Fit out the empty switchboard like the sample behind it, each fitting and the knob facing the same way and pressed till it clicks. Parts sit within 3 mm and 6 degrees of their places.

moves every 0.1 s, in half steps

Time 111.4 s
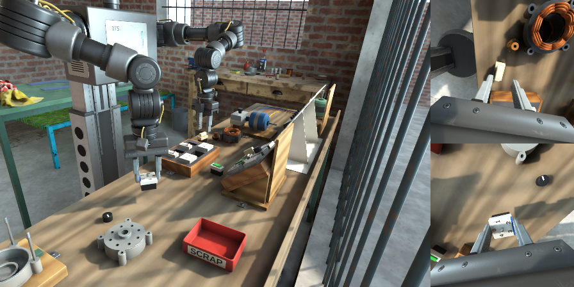C523 R458598411501600500406500466045e405504396 L493600517500600499578500437040e519503564

R548454588500538500500e565460535 Le500502500
R552466595502540501500e573466542
R551472599502540501500e576474548
R550480601500542500500e578474557
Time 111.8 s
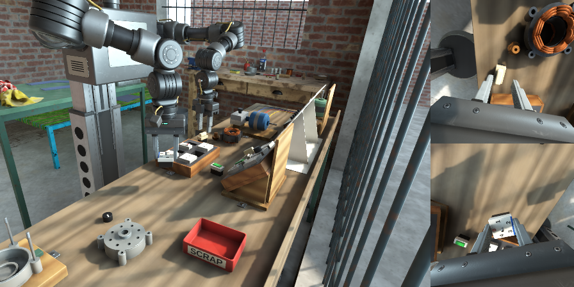C523 R468590430500600500400500493045e419497404 L493600517500600500578500437040e519503564

R550482598500542500500e574478559 L499500502
R551486596500542500500e572490563
R551490596500542500500e569490565
R551492596501542498500e568488574
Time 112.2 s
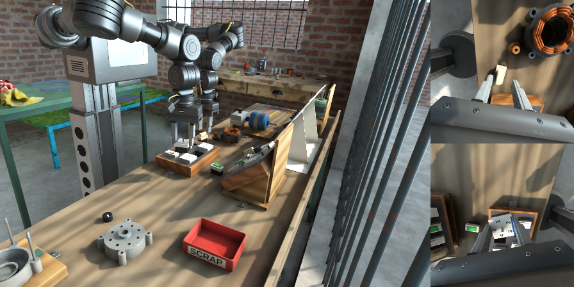C523 R479587450500600499402500522045e434494417 L493600517500600500578500437040e519503564

R548494593501540498500e560492572
R540498579500534500500
R532504560500526500500
R518514533501514498500
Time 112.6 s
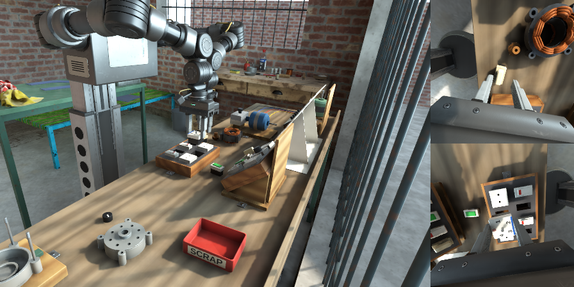C523 R487587466500600499411500545045e445494430 L493600518500600500578500437040e519503564

R508528514501506498500
R502544501
R500556500
R500542500
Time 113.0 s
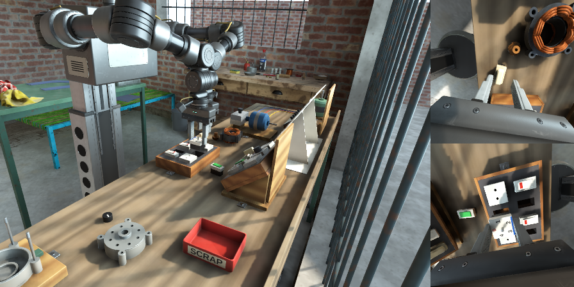C523 R488595468500600500412500548045e447500432 L493600517500600500578500437040e519503564

R500520500500500500500
hold
hold
hold
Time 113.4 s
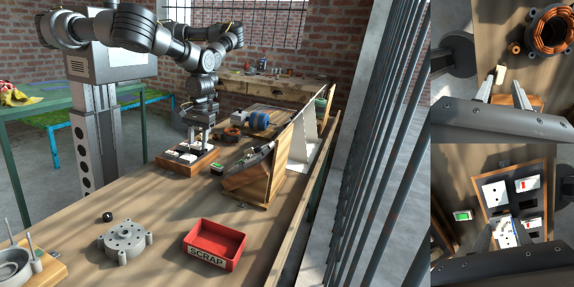C523 R488597468500600500412500548045e447502432 L493600517500600500578500437040e519503564

hold
hold
R498500499
R495500497
R495502497
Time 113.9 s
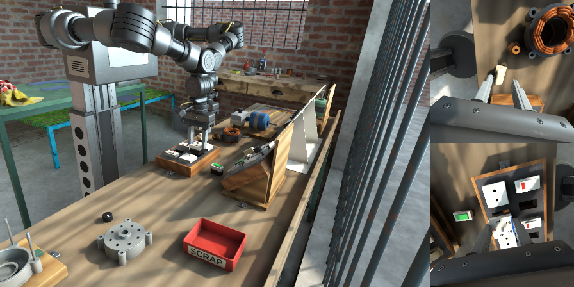C523 R488598468500600500412500548045e447502431 L493600517500600500578500437040e519503564

R497506498
R500510500
R500512500
R500512500
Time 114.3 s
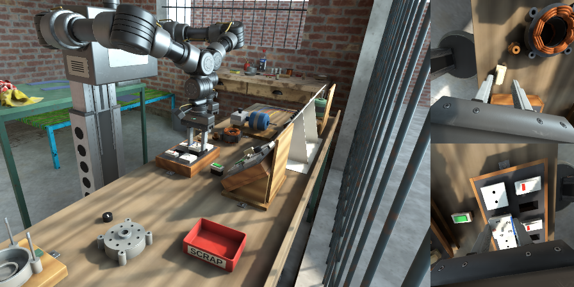C523 R488599468500600500412500548045e447503431 L493600517500600500578500437040e519503564

R500512500
R498512499
R498512499
R498512499
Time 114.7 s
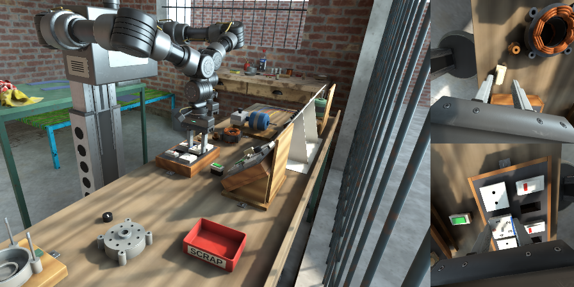C523 R488602467500600500412501548045e447505431 L493600517500600500578500437040e519503564

R498512499
R500512500
R500512500
R497512501
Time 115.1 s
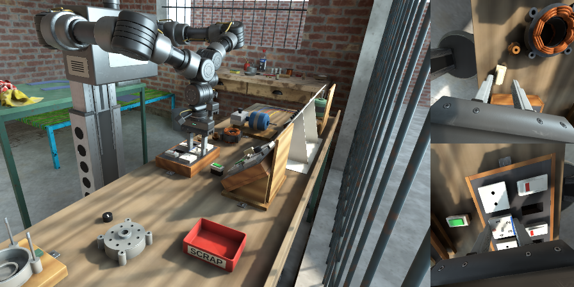C523 R488604467500600500412500548045e447507432 L493600517500600500578500437040e519503564

R498516499
R498520499
R498524499
R497528501e504514505
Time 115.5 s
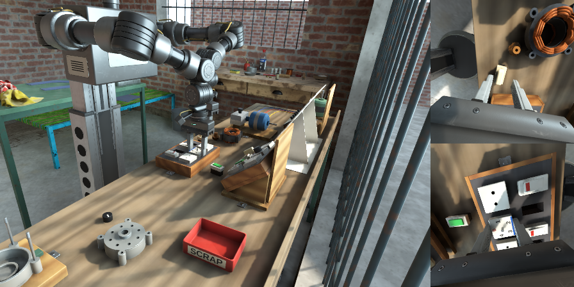C523 R488604468500600500412501548045e447507432 L492600518500600500578500437040e519503564

R497532501e504516505
R497538501e502522504
R504502498
hold
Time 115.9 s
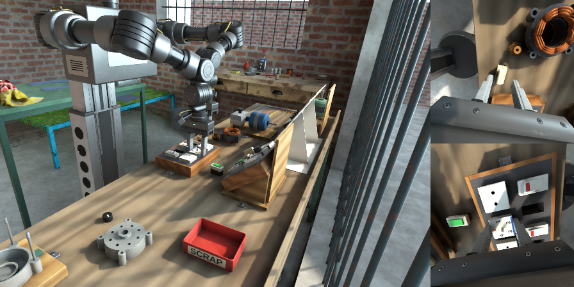C523 R488604467501600499412501548045e448507432 L492600518500600500578500437040e519503564

hold
hold
hold
hold
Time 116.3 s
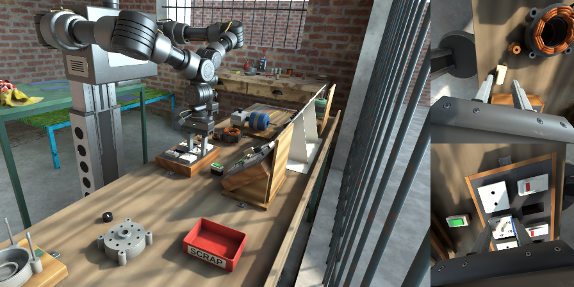C523 R488604467501600499412501548045e447507432 L492600518500600500578500437040e519503564

R504500498
R504498498
R504496498
hold
hold
R500500500
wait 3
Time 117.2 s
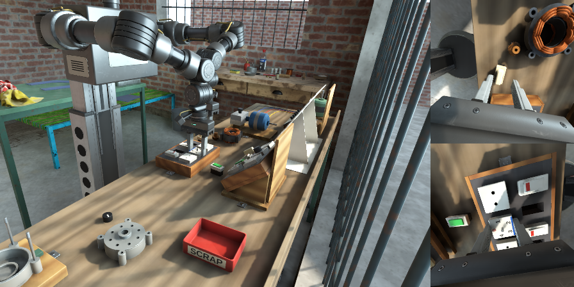C523 R488604468501600500412501548045e447507432 L493600517500600500578500437040e519503564

R500500500500500500510 L499494502
R500500500500500500509 L496490502
L495502504500502500500
L494520506
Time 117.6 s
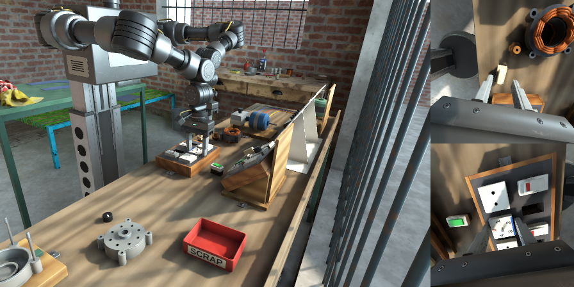C523 R488604467501600500412501548054e447507432 L492600518500600500577500436040e519502565

L494546506
R500496500 L496558502500500500473
R500472496 L497544501
R497446489
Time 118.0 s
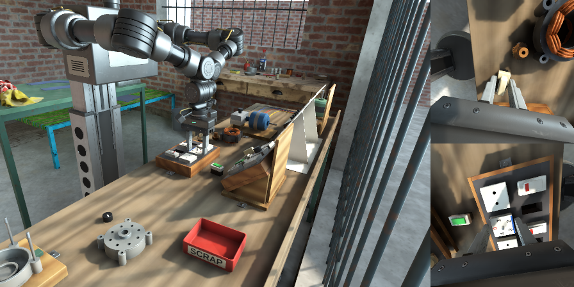C523 R488601467501600499412501548054e447505431 L492609519500600500577500436023e519510564

R485440470500498500500
R467454449
R453472422502496501500
R442484404502494501486e429478422 L499494497500502500500
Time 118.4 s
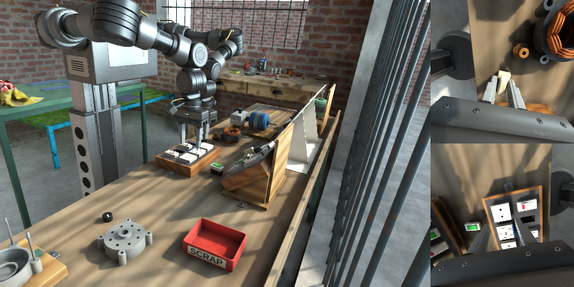C523 R481592455501600500411501546054e440498422 L491609519500600500577500436023e519510564

R435498396500492500500e426484427 L498472492500512500500
R437502397500494500500 L494446483500524500500
R437506397499494502500 L489432466500546500500
R437510397499494502500 L483434453500566500500e477440456
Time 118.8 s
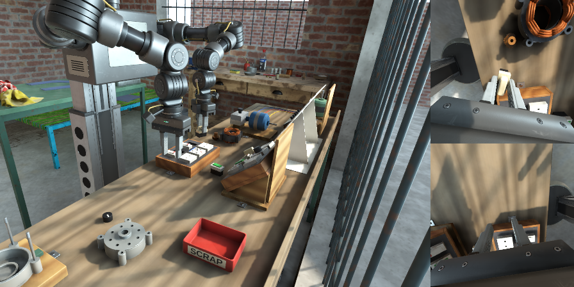C523 R468593434500600500409500541040e423496407 L490599514500600500560500420023e518503561

R437512397500494500500 L480452442500580500500e469446445
R437514397500494500500 L480470438500584500500e468464444
R439514398500494500500 L479488437500586500500e468482444
R437514397500494500500 L479500437500588500500e466488443
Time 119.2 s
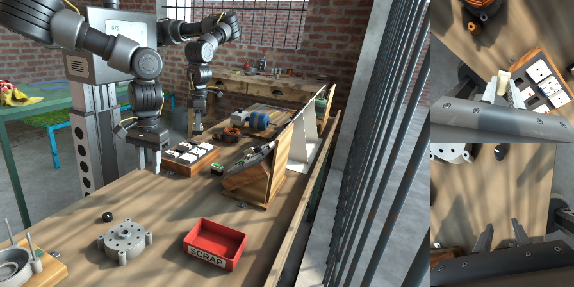C523 R455596412500600500407500537040e406497397 L486593501500600501504501400023e511495550

R439514398500494500500 L481510441498584499500
R438516399497494501500 L481514445498576499500
R440514403497496501500 L486516460500558500500
R445514411500496500500 L492514474500538500500
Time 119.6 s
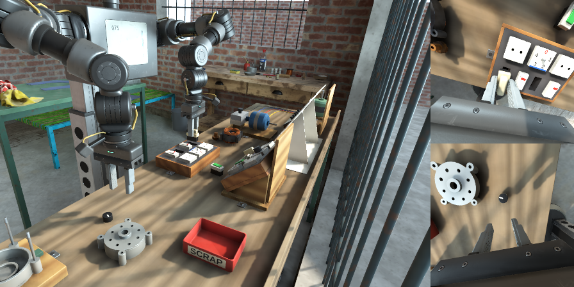C523 R443599392500600500406500534040e391500391 L482596491500600501457501410023e504495540

R462510434500496500500e456518488 L497510489500518500500
R475508460e473512494 L499506497
R489504482e492504498
Re500498500 L501500503
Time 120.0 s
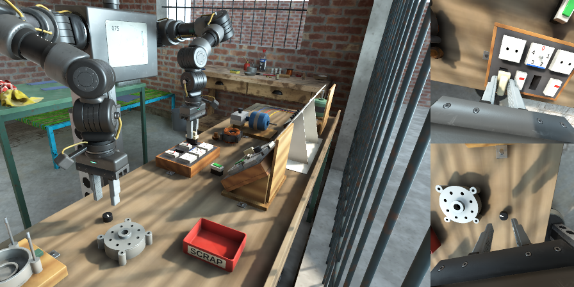C523 R438600384500600500405500532040e384502390 L482597490500600501452501412023e503496538

hold
hold
hold
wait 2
L501502503
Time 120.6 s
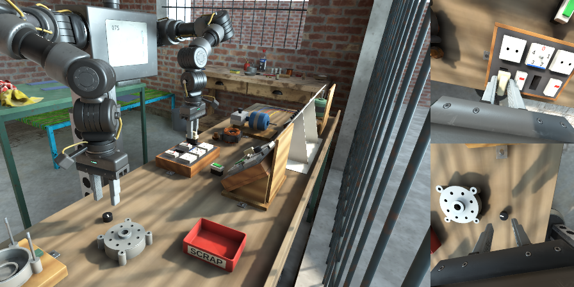C523 R438600384500600500405500532040e385502390 L482597490500600501452501412023e503496538

L501506503
L499510502
L500510500
L500512500
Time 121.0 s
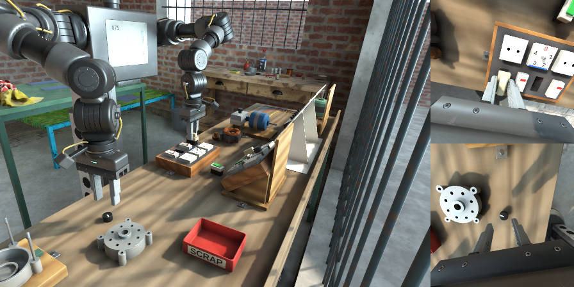C523 R438600384500600500405500532040e385502390 L482599491500600501452501412023e503497538

L499512502
L499512502
R500500500 L502512501
L501512503
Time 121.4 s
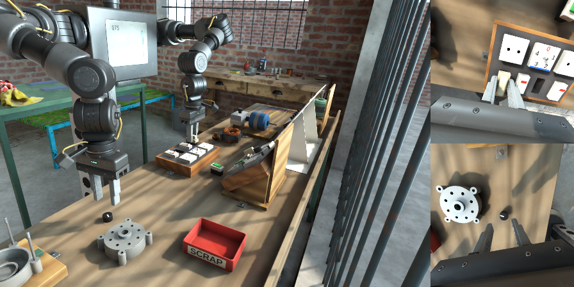C523 R438600384500600500405500532040e385502390 L482602490500600500452500412023e503499537

L501514503
L501514503500500500500
L501514503
L501516503
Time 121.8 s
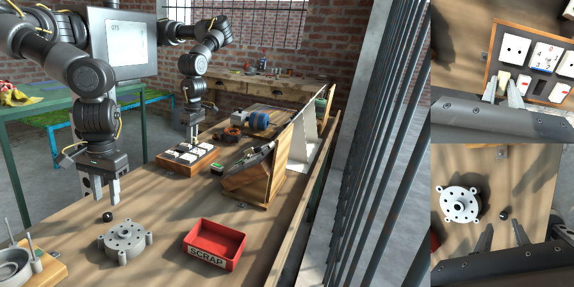C523 R438600384500600500405500532040e385502390 L482603490500600500452500412023e503500537

L501518503
L502520501
L501520503
L501526503
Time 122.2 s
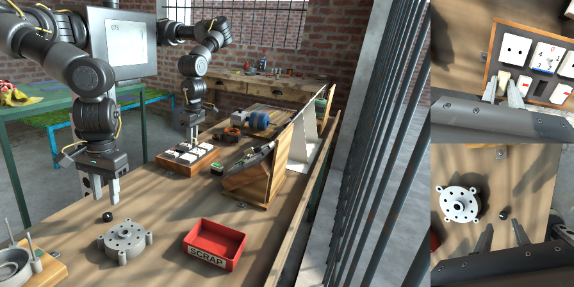C523 R438600384500600500405500532040e385502390 L482604490500600500452500412023e503501537

L501530503
L503502499
hold
hold
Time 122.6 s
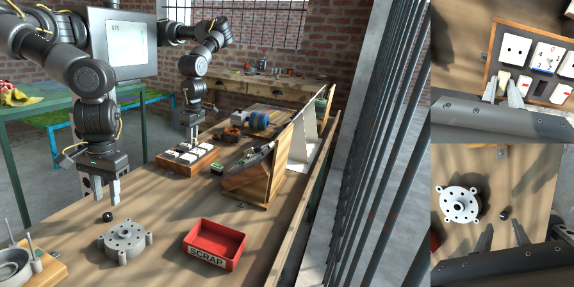C523 R438600384500600500405500532040e385502390 L482604490500600500452500412023e503501537

L502502501500500500500
hold
hold
L501498503
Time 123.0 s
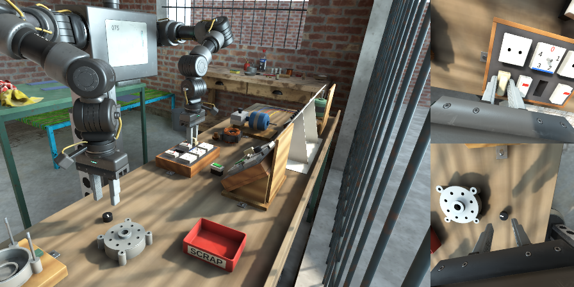C523 R438600384500600500405500532040e385502390 L482604490500600500452500412023e503501537

L501496503
hold
hold
R499514502 L502496501500500500510
R499532502500502500500 L502496501500500500509
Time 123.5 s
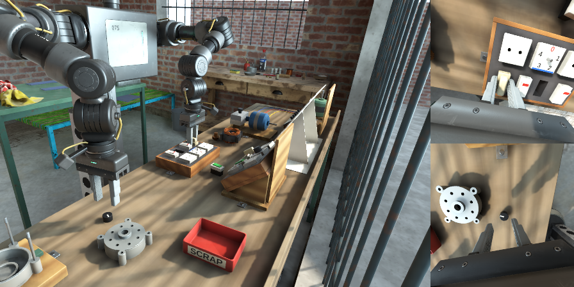C523 R438601384500600500405500533040e385502390 L482604490500600500452500412023e503501538

R496544502500504500500
R497546501500504500500 L500498500
R496546500
R497540501500502500473 L498494499
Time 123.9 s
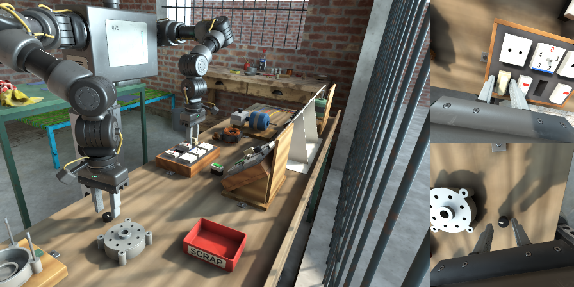C523 R438610384500600500406500535040e387508390 L482604491500600500452500412032e503501538

R499522502 L500470500
L501444503
L506432510
R499500502 L510436519
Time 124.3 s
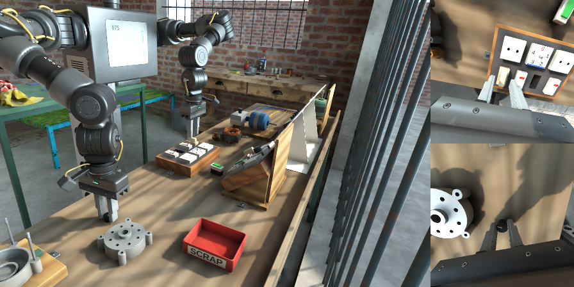C523 R438613384500600500406500535023e387509390 L482594491500600500452500412032e504494540

R500500500 L522446538
R502496501 L533456554500500500528
R507468511500498500500 L541464565e531462566
R516436528 L543468569
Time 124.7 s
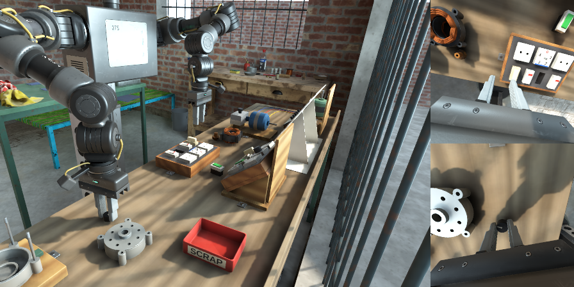C523 R438612385500600500406500535023e387508390 L488585501500600499452500412034e510486551

R532408553500494500500e510446503 L542472568
R544402576500490500500e531442511 L537476563
R555418589500488500500e548450516 L530480548
R558446596500488500500 L520486530
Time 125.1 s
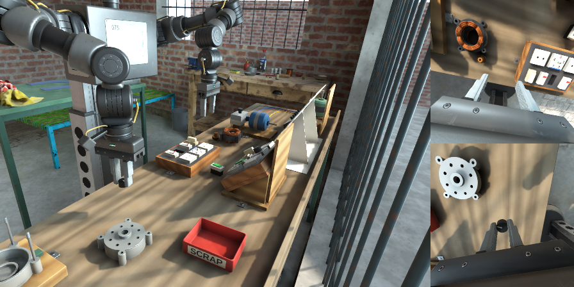C523 R446593398501600500404501529023e391498392 L496579513500600499453499412060e515481564

R560470597502486501500 L509492512
R560484597502486501500
R559494599500486500500
R560500600500488500500e586494543
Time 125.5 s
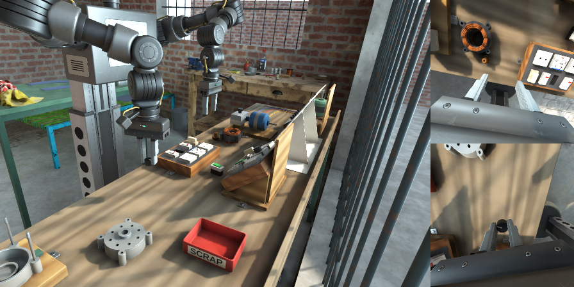C523 R458589418500600500402500520023e407495397 L497578515500600500452500412060e515480566

R562504601500488500500
R560506600500488500500
R559510599500486500500
R560512597500486500500
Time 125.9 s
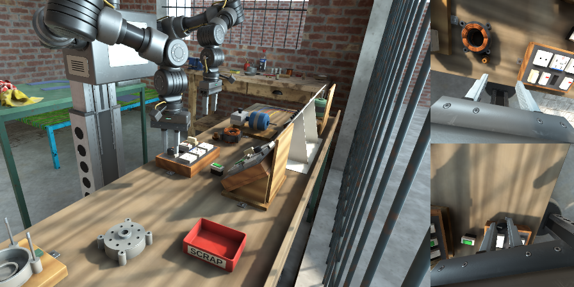C523 R471590439500600499401500511023e425496408 L497578515500600500452500412060e515480566

R560512597501488498500
R558514596501488498500e574508573
R555514592500488500500 L499500502
R552514586500488500500
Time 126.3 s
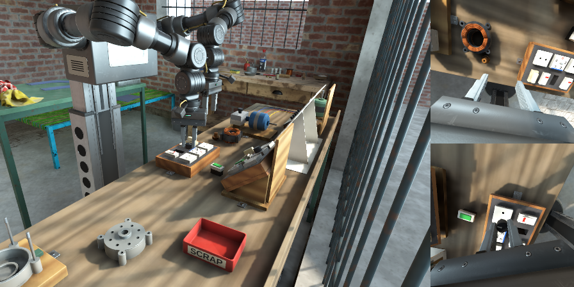C523 R483593458500600499400500502023e441498424 L497578515500600500452500412060e515480566

R537514563501492498500
R523514541501494498500
R511508518
R504506505
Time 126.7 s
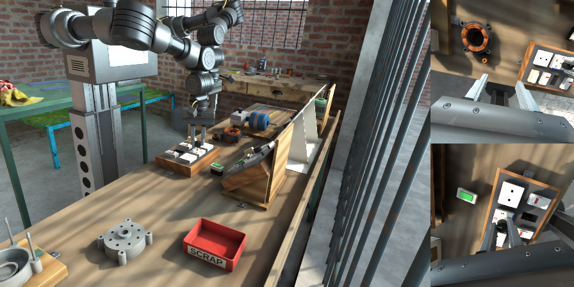C523 R489596468500600500400500498023e447501432 L497579515500600500452500412060e515480566

hold
hold
hold
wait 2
R498500499
